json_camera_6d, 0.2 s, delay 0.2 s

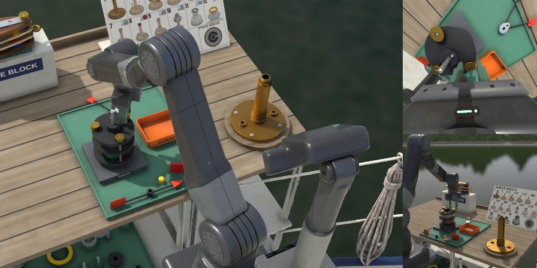R -216 -56 1899, -7 65 76, 17 -74 65, 31. Base. Camera 1580, 6 -65 -76
{"arm": {"position": [-0.216, -0.056, 1.899], "rotation": [-0.983, -0.176, 0.060, 0.172, -0.740, 0.650], "gripper": 0.031}, "base": [0.000, 0.000, 0.000]}

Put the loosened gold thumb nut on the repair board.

{"arm": {"position": [-0.216, -0.056, 1.898], "rotation": [-0.975, -0.206, 0.090, 0.214, -0.733, 0.646], "gripper": 0.000}, "base": [0.000, 0.000, 0.000]}
